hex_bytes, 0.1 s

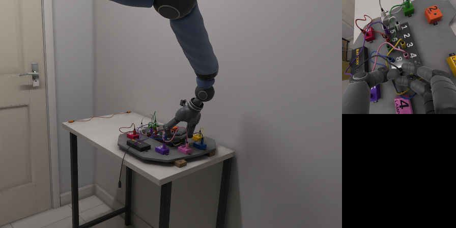R 38 451 1243, -41 86 31, 86 25 45, 0, tips 0 -9 157, 15 14 162, -15 2 156. Base. Camera 1335, 2 27 96, 100 -6 0

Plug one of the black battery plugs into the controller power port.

7FD80380A800800800FFF800800800800800800800800800800800800
